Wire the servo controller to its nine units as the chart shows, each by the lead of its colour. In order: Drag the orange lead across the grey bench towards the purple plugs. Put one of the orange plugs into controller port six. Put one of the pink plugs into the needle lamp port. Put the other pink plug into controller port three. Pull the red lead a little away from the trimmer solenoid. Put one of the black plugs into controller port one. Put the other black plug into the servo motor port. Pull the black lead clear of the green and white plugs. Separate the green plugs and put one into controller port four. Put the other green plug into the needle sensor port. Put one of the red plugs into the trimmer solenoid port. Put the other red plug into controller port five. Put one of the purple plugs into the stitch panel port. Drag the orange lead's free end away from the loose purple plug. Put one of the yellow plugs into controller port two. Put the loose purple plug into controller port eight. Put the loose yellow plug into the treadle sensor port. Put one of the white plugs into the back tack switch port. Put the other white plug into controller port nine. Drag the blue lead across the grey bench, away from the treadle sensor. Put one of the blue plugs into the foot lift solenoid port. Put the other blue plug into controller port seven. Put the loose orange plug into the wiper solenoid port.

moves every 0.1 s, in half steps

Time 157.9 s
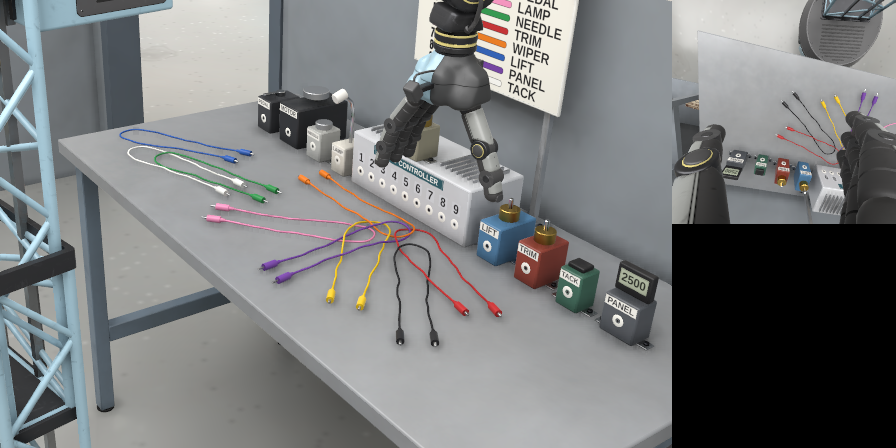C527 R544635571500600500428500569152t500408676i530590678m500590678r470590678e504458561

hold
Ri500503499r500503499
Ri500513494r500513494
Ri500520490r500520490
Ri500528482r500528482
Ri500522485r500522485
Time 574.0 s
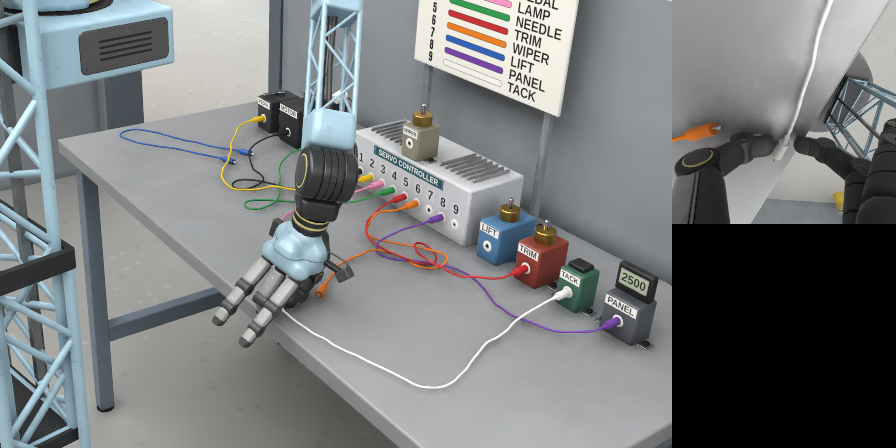C527 R484716598474596510440492420021t500477656i530625657m500521660r470624657e496557661

R501504499m500495500
R500508497t500503502m500495500
Rm500495500
R498508496t500502502m500495500
Rt500502502m500495500
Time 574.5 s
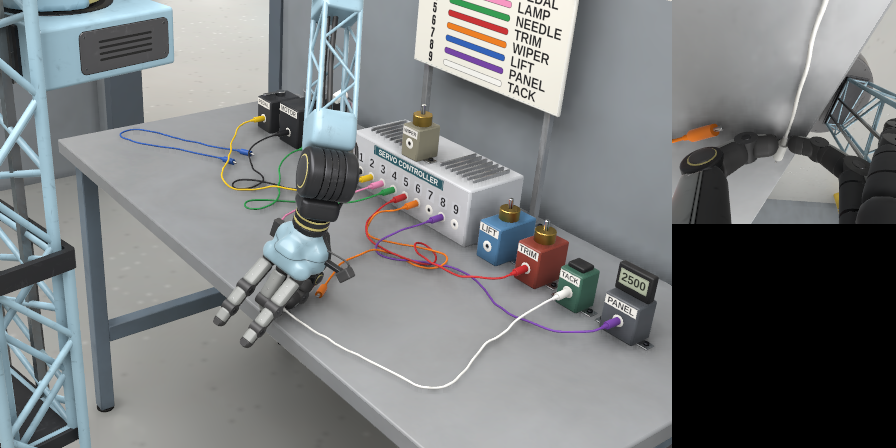C527 R484716598474596510440492420009t500481656i530625657m500514660r470624657e497557661

Rt500499502m500499500
R499508499t500502499i500498502m500492495r500497503
Rt500508496i500495505m500484490r500494505
Rt500512494i500491508m500478485r500493506
Ri500491507m500479487r500492506
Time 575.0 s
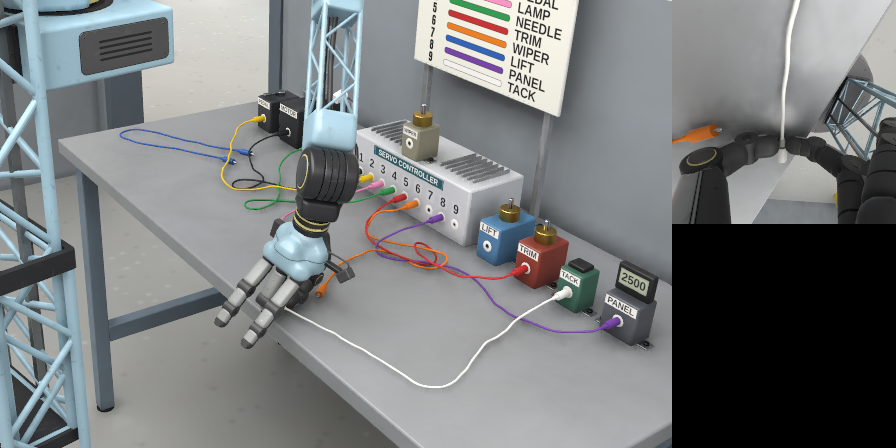C527 R484716598474596510440492420006t500482655i530620661m500511659r470620661e496557661

Rt500513494i500492506m500478486r500492506
R499504499t500511496i500492506m500483491r500492506
Rt500509497i500493505m500485493r500494504
R499500499t500505499i500499501m500492496r500499500
R499498499t500497502i500509493m500505501r500509494
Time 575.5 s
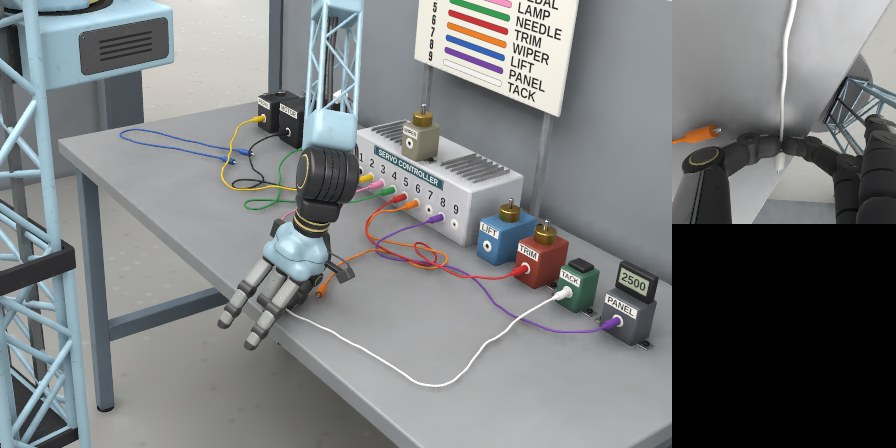C527 R484716597474596509440492420000t500484655i530609669m500506657r470610668e497557661

Rt500492502m500515502r500513490
Rt500491503i500509493m500517503r500512491
Rt500490503i500508493
Rt500491503m500506501
Rt500492503m500501500
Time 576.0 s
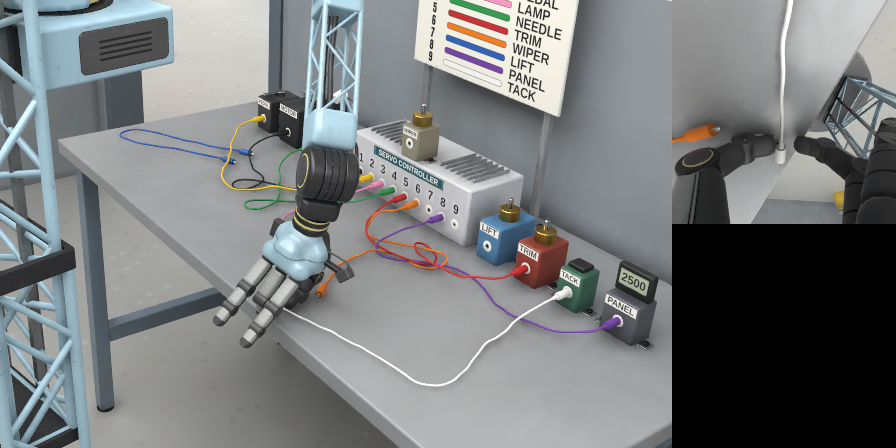C527 R484716597474596509440491420022t500478656i530622660m500523660r470624658e497557661

Rt500493503i500504496
R501500501t500494503i500504496
R501486501t500494503
R503470500t500495503i500504496
R512448492t500501501i500503497
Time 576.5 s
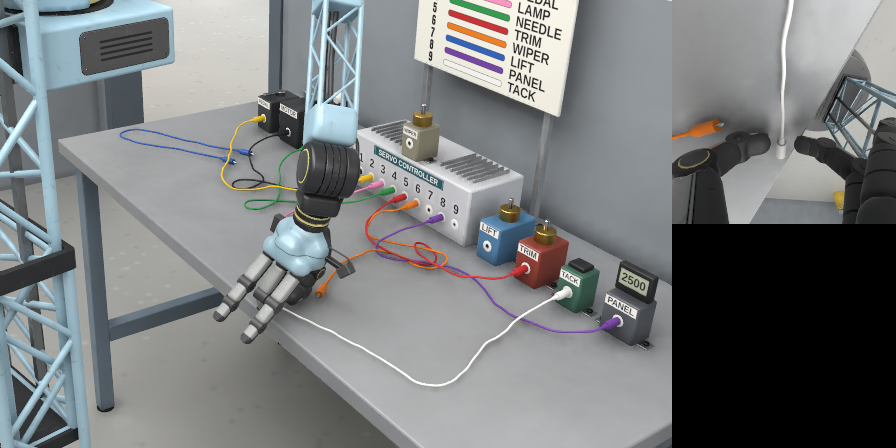C527 R484713597474596509440491420028t500471659i530622660m500523660r470624657e496554661

R520438483t500504499
R525450482
R518470483
R510486492t500502499i500503497
hold
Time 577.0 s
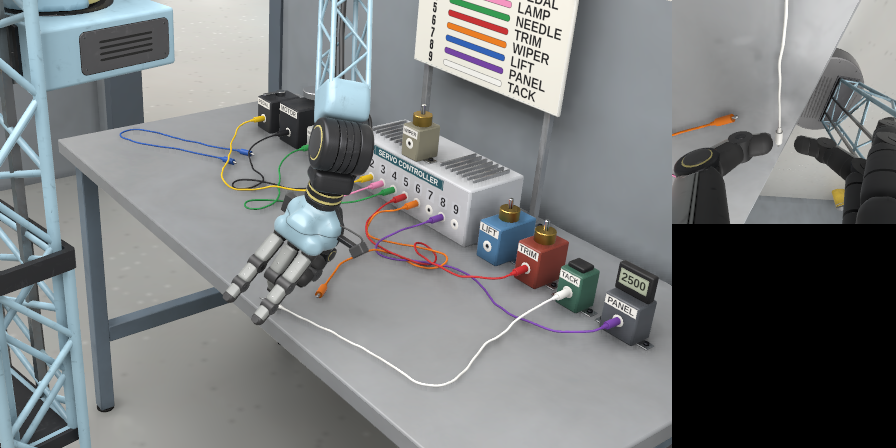C527 R489702594474596509440491420025t500474658i530621660m500523660r470624657e498545659

hold
Ri500503497
R501502499t500501500i500505496m500498500
R505510497t500504500m500496500
R511522494500498500500t500503498i500504497m500494497r500499501
R514534491t500501500i500503497m500499500r500500499
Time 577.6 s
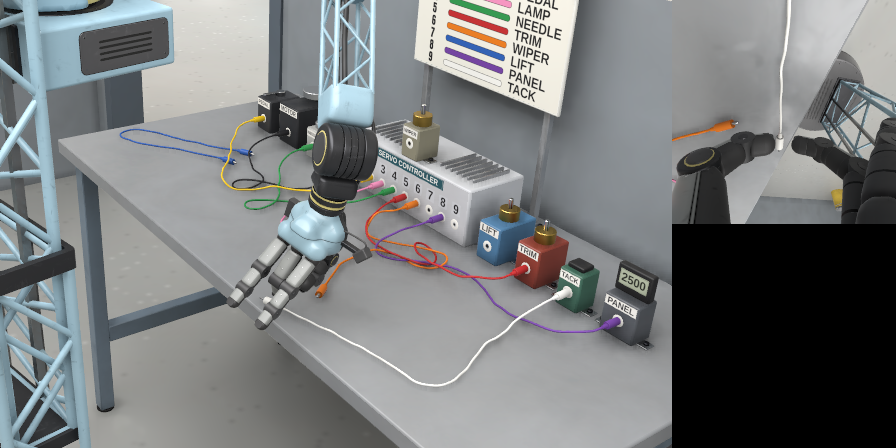C527 R490705593473596509441491420017t500478657i530623659m500518659r470624658e499547658

R515542489500496500500m500499500
R512544492t500504498i500499500m500493497r500499501
R507544495500498500500t500500501i500501499m500500501r500503497
R501534499t500502500m500498500r500504496
R500524500t500500501m500504502r500504496
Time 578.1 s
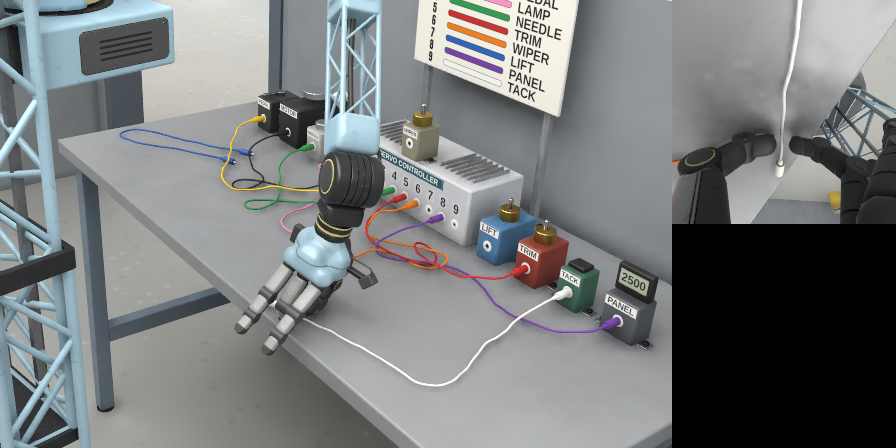C527 R492715591473596509442491419014t500479657i530624657m500516659r470621661e501557656

Rm500502501r500505496
hold
R500504497t500499502
Rr500501499
Rt500500502m500499500
R500506497t500504501m500495500
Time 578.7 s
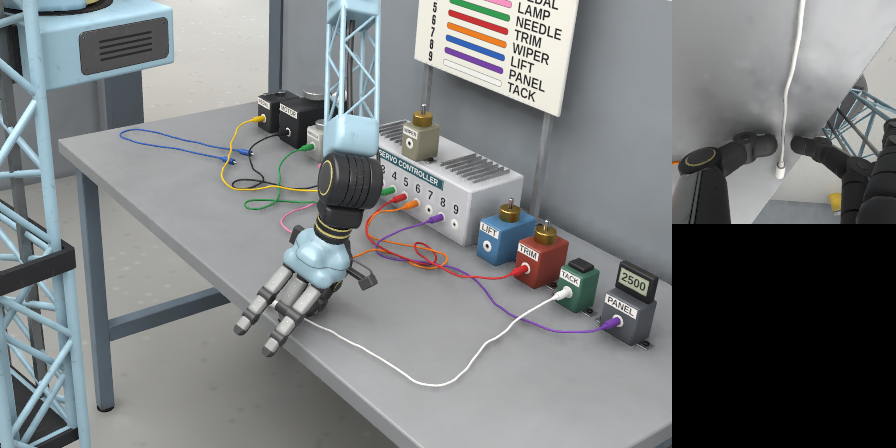C527 R492716592474596509442492419014t500480656i530624657m500518660r470625657e501558656

hold
Rm500495500
R499504499t500502502m500495500
R499502499t500502502m500495500
Rt500502502m500495500
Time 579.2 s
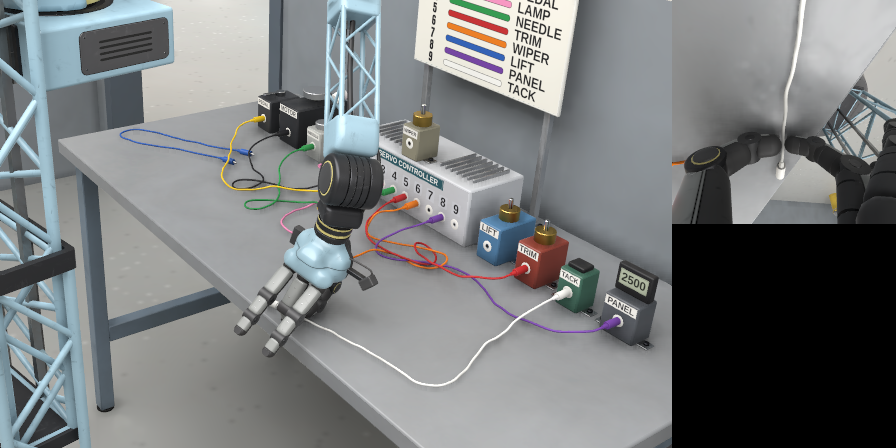C527 R493716592474596509442491419002t500485657i530624657m500510660r470625657e501558656

Rt500503501m500496500
Rt500503501
Rt500503501m500495500
Rt500503501
Rt500503501m500495500
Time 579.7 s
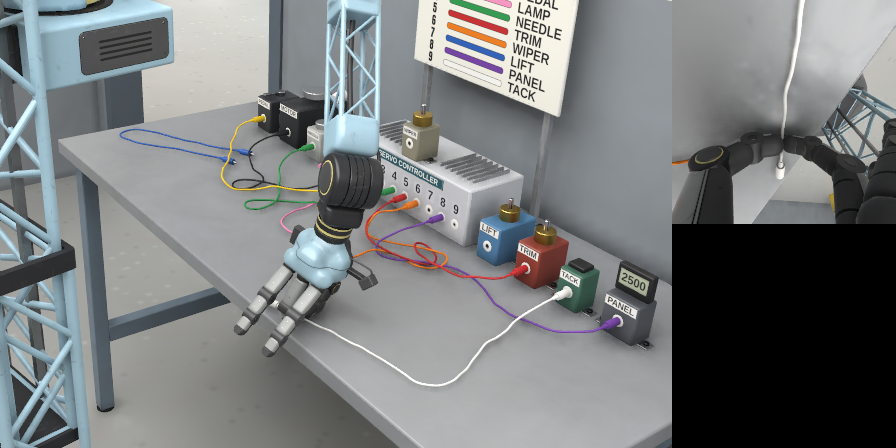C527 R492716591473596509442491419000t500488658i530624657m500507661r470625657e501558656

R503496497t500501500m500497498r500499501
R508484497500498500500t500503498i500495504m500494496r500496504
R525478493500492500500t500505497i500493506m500490494r500493506
R545480489500486500500t500504498i500493506m500493496r500492507
R559490486499486501500t500502499i500492506m500495497r500492506
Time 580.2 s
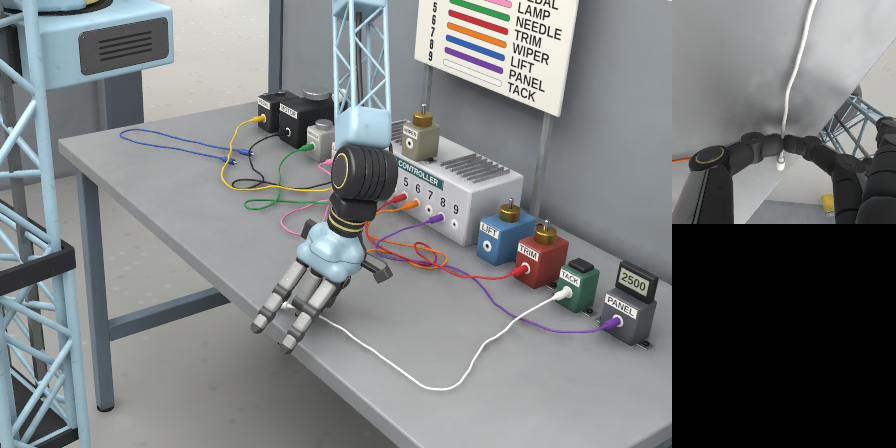C527 R499712590473596507448491415000t500488658i530618663m500507661r470617664e502555656

R564498482499486501500i500492506
R563502481500490500500i500492506r500499501
R561504480501494499500i500493505r500497502
R560506478500496500500
R560508478500498500500i500498501r500499501
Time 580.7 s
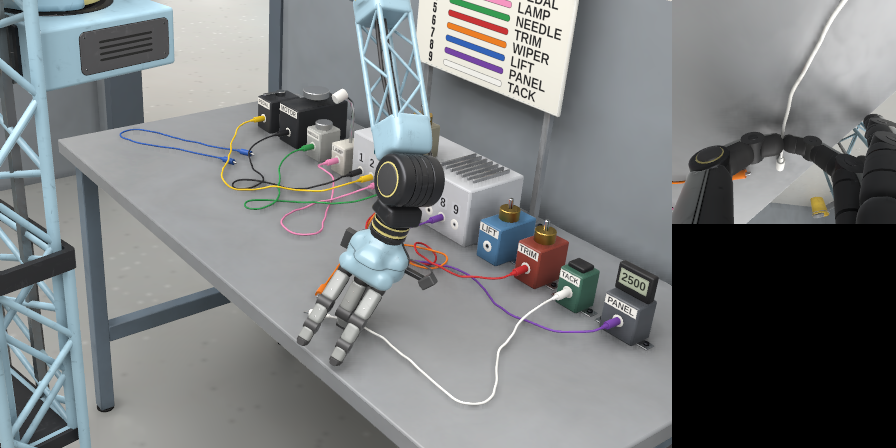C527 R515713584472596505454491412000t500488658i530608670m500507661r470611668e506557651

R549508482r500499501
R533506487i500499500
R518502492r500502498
hold
Rr500503498
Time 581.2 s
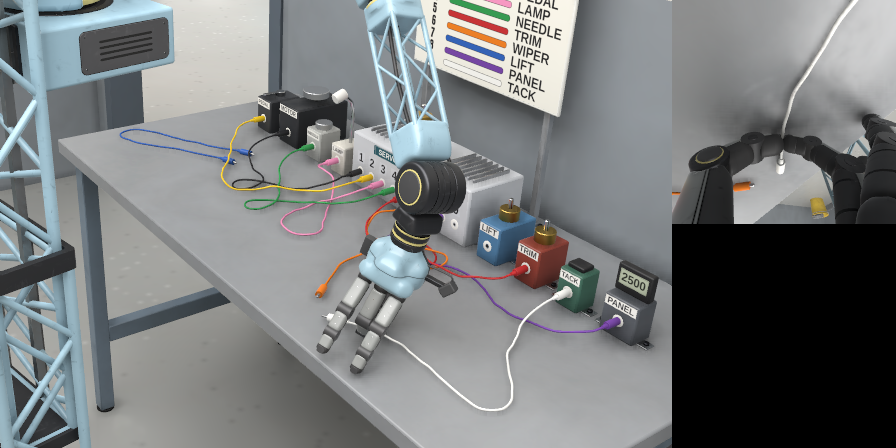C527 R522714582472596505454491412000t500488658i530607670m500507661r470613666e508560647

R500500500i500501500r500498501
Rr500496503
Rt500501499i500502499m500497497r500497501
Rt500495499i500508494m500505498r500506495
Rt500489500i500514490m500513499r500512490
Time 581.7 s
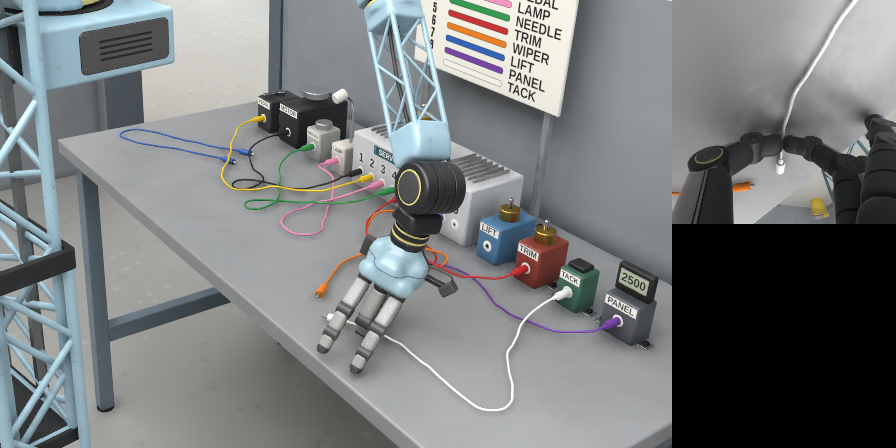C527 R522714582472596505454491412000t500486657i530611667m500509660r470613666e508560647

Rt500488502i500515488m500515500r500513490
Rt500491501
Rt500495500
Ri500503497
Ri500503497
Ri500503497
hold
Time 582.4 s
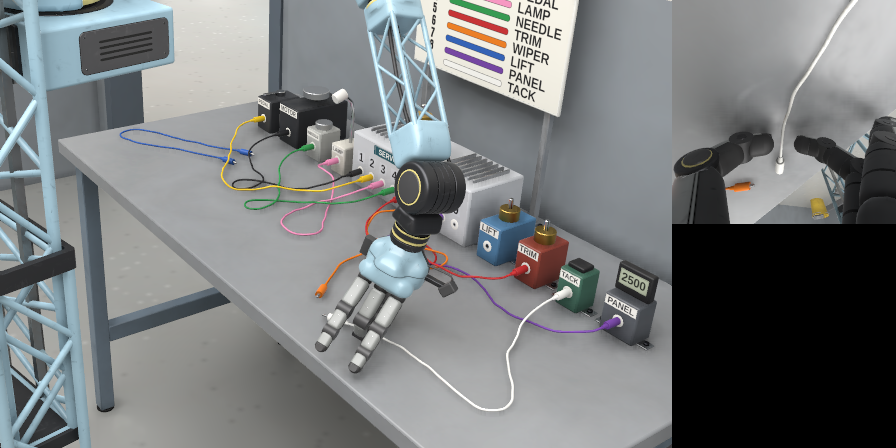C527 R522714582472596505454491412024t500475658i530618663m500522660r470625657e508560647

Ri500503497
R500502500i500503497
R500490500
R499472501e493482510
R484446509500490500500
R462428522500478500500i500506495
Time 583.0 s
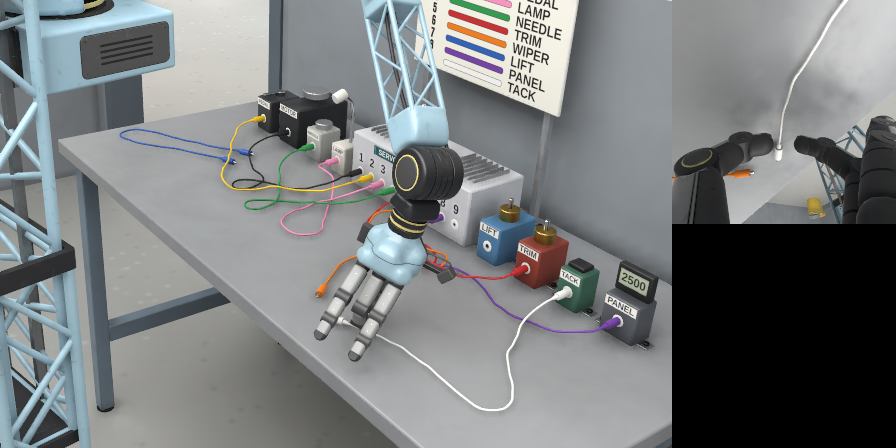C527 R519706583472596504458491410024t500475658i530615665m500522660r470625657e507556649

R449434530500470500500
R444460530499466501500
R456492522499474501500i500505496
R479516511i500505496
R496522502i500505496
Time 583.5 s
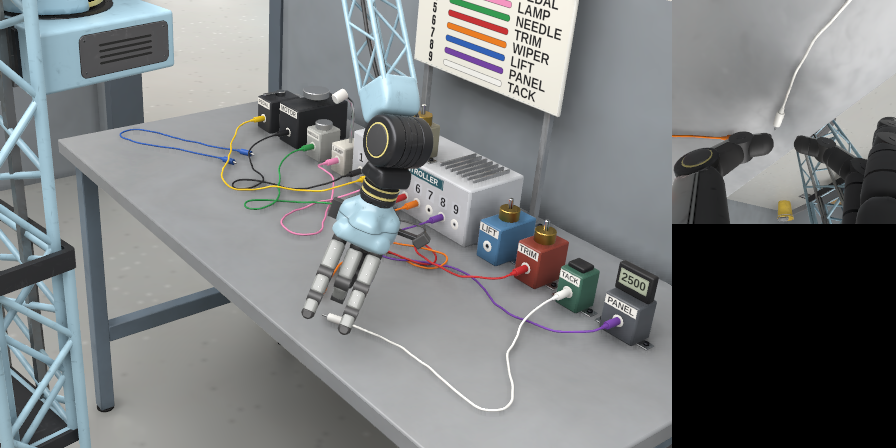C527 R510701588472596498477491403024t500475658i530621660m500522660r470625657e498547660

R501514499i500504496
Ri500503497
hold
hold
R501510501500498500500
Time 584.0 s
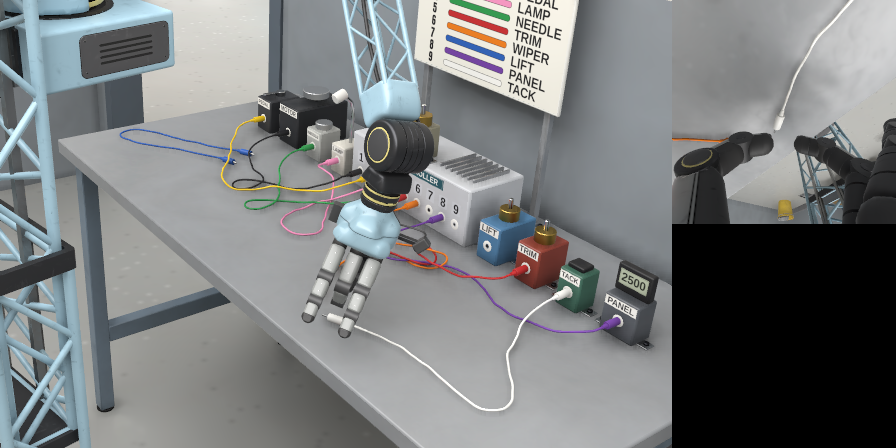C527 R510702588472596498477491403024t500475658i530624657m500522660r470625657e498548659

R501528501500496500500
R503546500500496500500
R504558498500496500500
R503554500e504548496
R499540501e500536500
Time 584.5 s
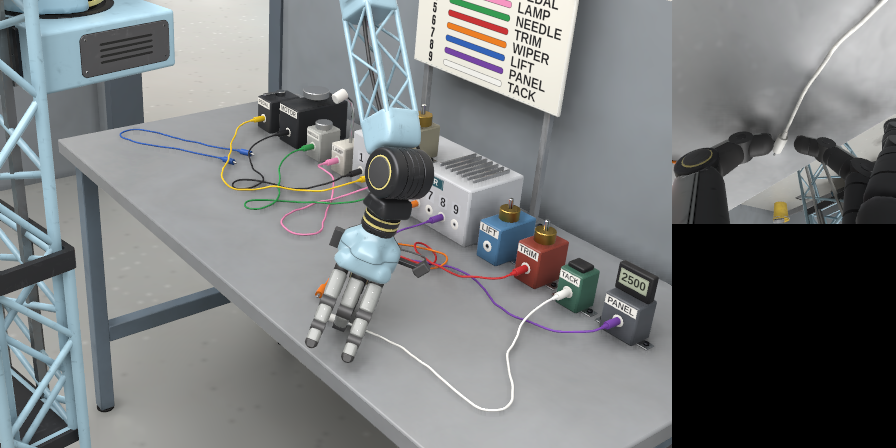C527 R510714588471596497480491402024t500475658i530624657m500522660r470625657e499558658

R499520501
R499508499
R500504497500500500500
Rt500499502
Rt500498503m500499500
Rt500502502m500496500
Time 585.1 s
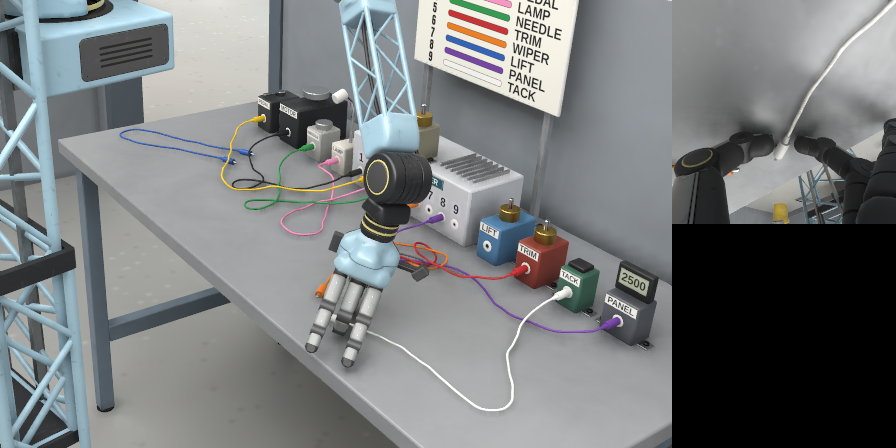C527 R510716589472596498480492402023t500476656i530624657m500522660r470625657e500560658

R501502499t500503502m500495500
Rm500495499
R500506497t500503501m500495500
R497508497t500503501m500495500
R497508497m500495500
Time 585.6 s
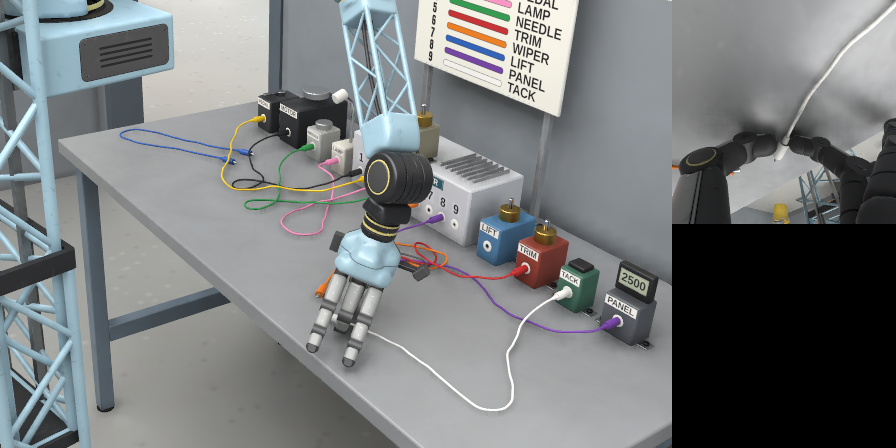C527 R511716589472596498480492402012t500480656i530624657m500516660r470625657e500560658

Rm500495500
Rt500498501m500499499
R498506496t500503498i500496503m500490494r500496503
Rt500509495i500493506m500482488r500493506
Rt500513494i500493506m500478486r500493506
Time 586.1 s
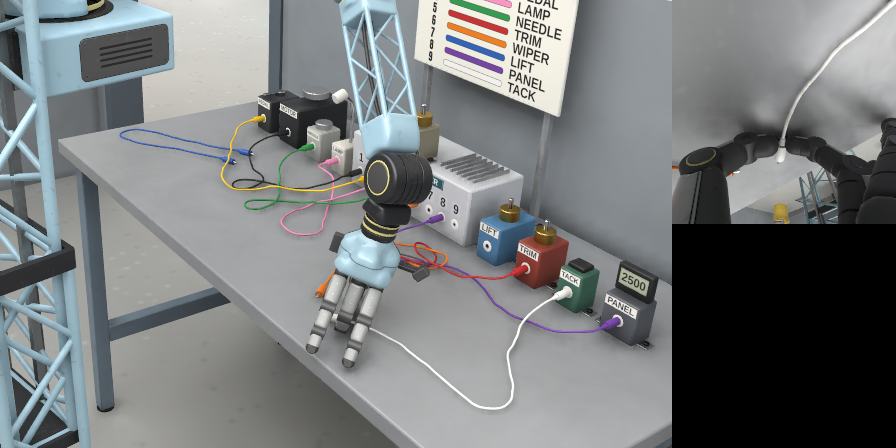C527 R511716589472596498480492402006t500481655i530621660m500511658r470621660e500560658

Ri500492506m500480488r500492506
Rt500514494i500492506m500479488r500492506
Ri500492506m500479487r500492506
Rt500515493i500499501m500478486r500499501
Ri500512489m500483489r500513489
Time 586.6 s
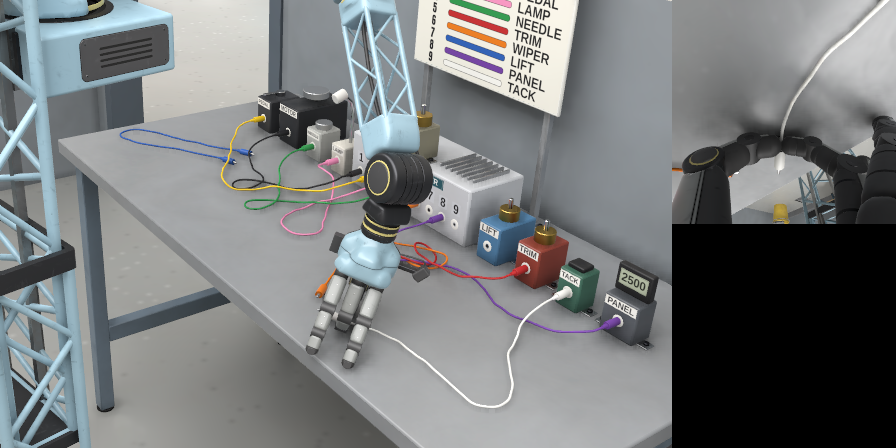C527 R511716588472596497480491402000t500485655i530616664m500506657r470611668e499560658

Ri500513489r500512490
Rt500511494i500513489r500512490
Ri500505495
Ri500498501
Ri500499501
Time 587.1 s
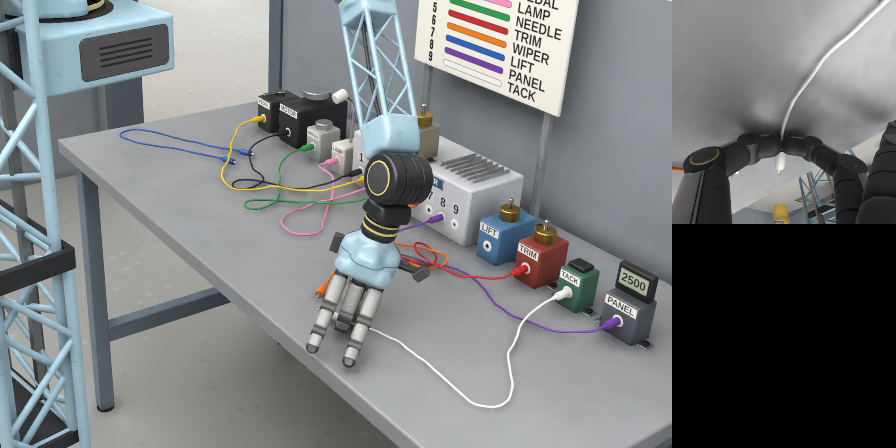C527 R511716589472596498480492402000t500485655i530626656m500507657r470626656e500560658

hold
hold
hold
R499500499t500499503i500499501m500508503r500499501
R499496499t500494503i500499501m500514503
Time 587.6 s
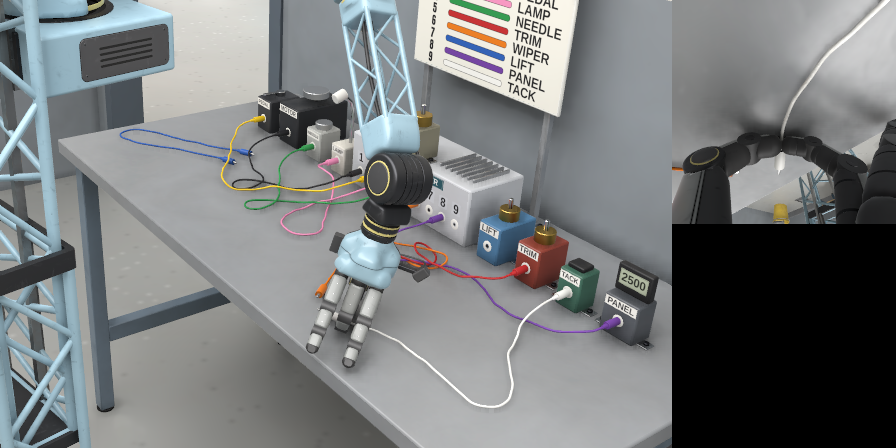C527 R511716589472596498480492402000t500485656i530626656m500507658r470626656e500560658

Rt500490504i500499501m500520503
R499500499t500487503r500499501
Rt500487502m500506500
Rt500489502m500499499
Rt500491503
